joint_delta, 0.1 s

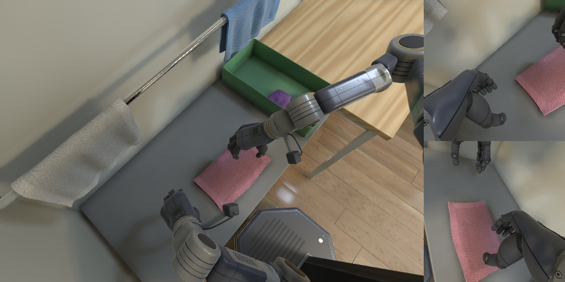R joints 51 74 -102 115 57 -53 32, 410 -72 101, -8 5 -100, 75 66 -3, 52, tips 15 14 124, 21 80 126, 4 80 125, -13 81 122, -27 83 110. L joints -48 19 57 122 2 -100 -19, 428 164 116, -3 -10 -100, -98 18 1, 56, tips 15 -11 124, 21 -82 125, 4 -82 125, -12 -83 122, -27 -84 109. Torso joints 559. Camera 315 171 775, 28 -28 -92, -74 -67 -3

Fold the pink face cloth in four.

R461511506460571527401495t500505500i500497500m500498500r500500500l500499500 L540516506491515490462501t500500500m500500500r500500500l500500500
